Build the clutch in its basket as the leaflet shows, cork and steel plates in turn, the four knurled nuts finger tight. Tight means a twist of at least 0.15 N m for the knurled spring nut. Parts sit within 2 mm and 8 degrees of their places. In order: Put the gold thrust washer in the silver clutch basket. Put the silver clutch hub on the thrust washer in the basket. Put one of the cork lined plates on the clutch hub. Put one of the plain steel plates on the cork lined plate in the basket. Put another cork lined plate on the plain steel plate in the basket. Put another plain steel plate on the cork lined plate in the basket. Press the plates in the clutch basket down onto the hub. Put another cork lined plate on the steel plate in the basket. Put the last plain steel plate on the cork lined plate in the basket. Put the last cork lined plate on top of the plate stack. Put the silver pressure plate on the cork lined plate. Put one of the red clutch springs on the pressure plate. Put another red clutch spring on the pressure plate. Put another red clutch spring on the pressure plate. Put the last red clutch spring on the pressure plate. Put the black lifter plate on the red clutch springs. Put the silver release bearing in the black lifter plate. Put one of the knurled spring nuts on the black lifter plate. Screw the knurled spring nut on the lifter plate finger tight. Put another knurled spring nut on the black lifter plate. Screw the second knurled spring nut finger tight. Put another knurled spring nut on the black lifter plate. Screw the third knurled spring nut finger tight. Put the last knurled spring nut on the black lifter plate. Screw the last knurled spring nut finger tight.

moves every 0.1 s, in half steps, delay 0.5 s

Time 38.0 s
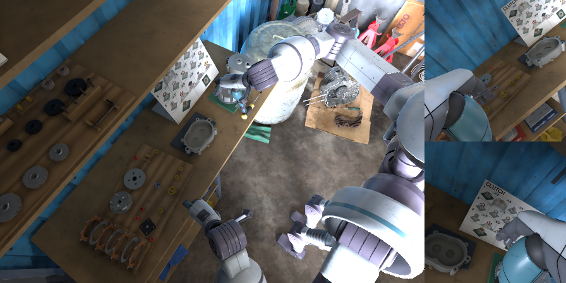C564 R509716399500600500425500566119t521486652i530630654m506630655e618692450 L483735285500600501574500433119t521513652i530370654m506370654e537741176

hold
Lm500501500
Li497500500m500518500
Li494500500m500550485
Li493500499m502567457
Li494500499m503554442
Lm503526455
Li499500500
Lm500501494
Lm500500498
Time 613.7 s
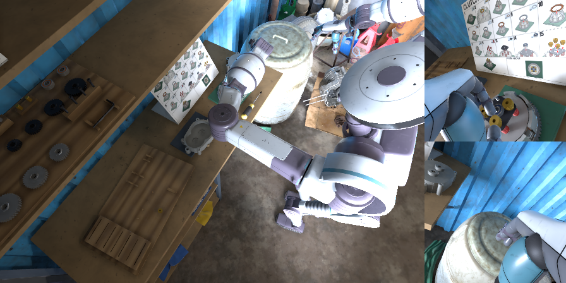C564 R642758514500600500432500573119t521486652i530630654m506630655e725626443 L520772463499600499593501536008t524462633i526421636m509446593e502709368

L498502500500502500500m500500497
L498502500500518500500m500500496
L500500500500542500500t500497499m500500496e477476474
L498500500500570500500i500504499
L496500501500596498500m500500498e448458426
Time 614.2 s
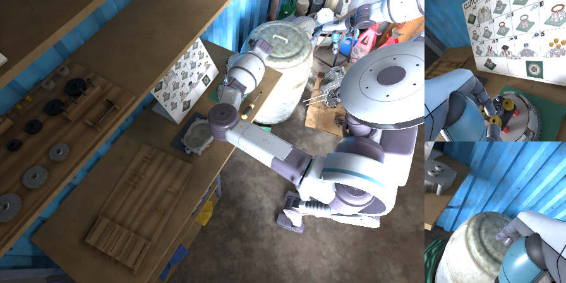C564 R642758514500600500432500573119t521486652i530630654m506630655e725626443 L520772463499600499593501537005t524460633i526423636m509446593e502709369

L496502499502608498500t500498499e443460409
L496502499502612498500
L498502500502614498500t500497499m500500499e448482396
L498502502501612496500e455486400
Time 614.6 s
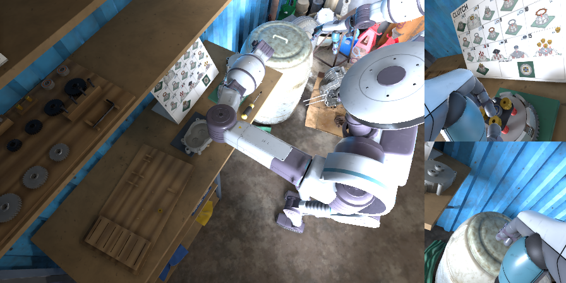C564 R642758514500600500432500573119t521486652i530630654m506630655e725626443 L520772463499600499598501518004t524459633i527424635m509446588e500707366

L498502502503602495500
L498502502503590495500e476480435
L498502502503582495500i501505498e487470460
L498502502501572496500
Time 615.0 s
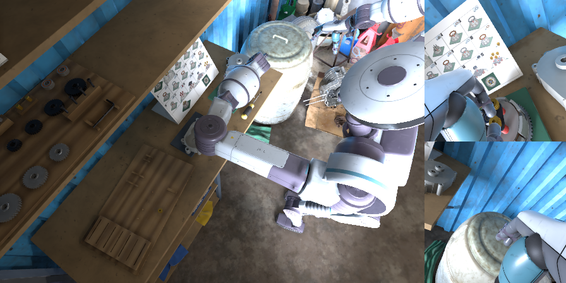C564 R642758514500600500432500573119t521486652i530630654m506630655e725626443 L519772463498600498583500444003t525459633i526425636m509446587e489699350

L500502502501564496500t500496499i501506498m500499498
L500502502502560498500
L500502502502558498500t500494498i501507497m500499497e500524498
L500502502502558498500
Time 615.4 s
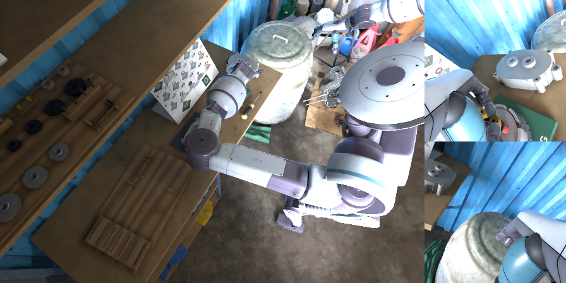C564 R642758514500600500432500573119t521486652i530630654m506630655e725625443 L519772463499600499527500404003t524459633i526425636m509446586e482695334

L500502502500560498500t501493497i502508496m500500497e505540515
L500502502500562498500
L500502502500566498500t501492497i502509496m500500497e515552536
L502502502498576498500
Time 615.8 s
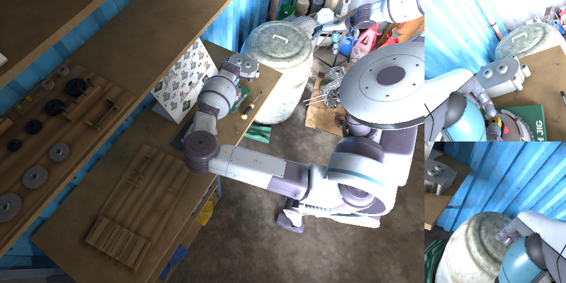C564 R642758514500600500432500573119t521486652i530630654m506630655e725625443 L519772464499600500481500402004t524459633i526425636m509445584e481693331

L503502504498584500500
L505504503498596500500e545532591
L504504501498606500500
L504502501498612500500e567496622
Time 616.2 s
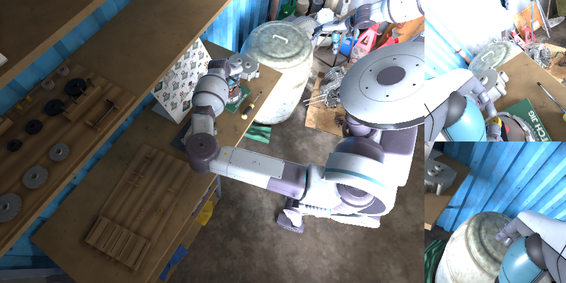C564 R642758514500600500432500573119t521486652i530630654m506630655e725626443 L519772464500600501442501419004t524459633i527425636m509445581e482701333

L504504501496612503500
L504502501496612503500e582476617
L504502499496610503500
L504502499497594505500e565474576
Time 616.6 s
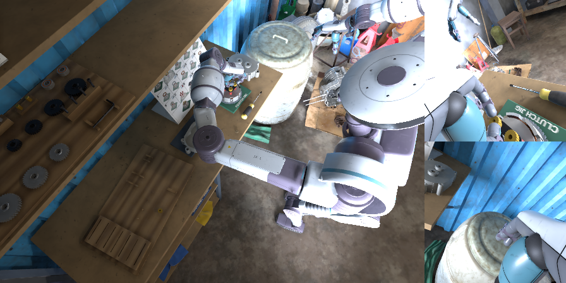C564 R642758514500600500432500573119t521486652i530630654m506630655e725626443 L519772465501600502405501469003t524459633i527425636m509445579e488711346

L504502499497570505500
L500502498497540505500
hold
L500502500
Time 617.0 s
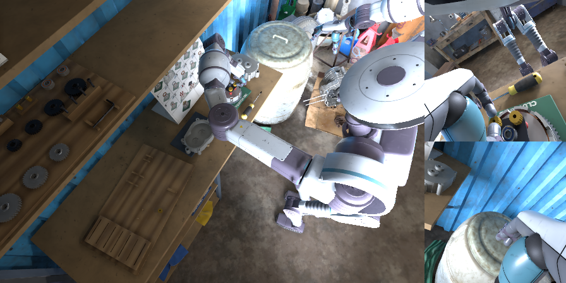C564 R642758514500600500432500573119t521486652i530630654m506630655e725626443 L520772465502600502407501538003t524459633i527425636m509445579e502710369

hold
Lt501493497i501507496m500499499
Lt500498499i500503499m500500499
Lt500501500i500499500m500501500
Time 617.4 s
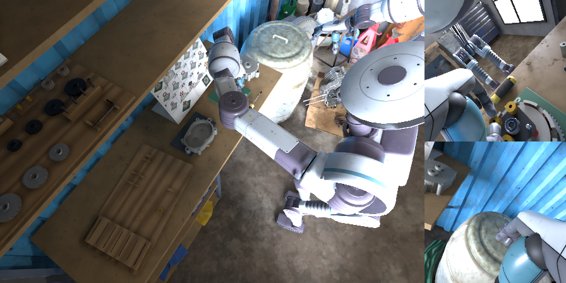C564 R642758514500600500432500573119t521486652i530630654m506630655e725626443 L520772464502600500439501579003t525459633i527425636m509445579e511706380

Lm500501501
Lt500501500i500498500
Lt500502500
Lt500503500i500498500
Li500498500
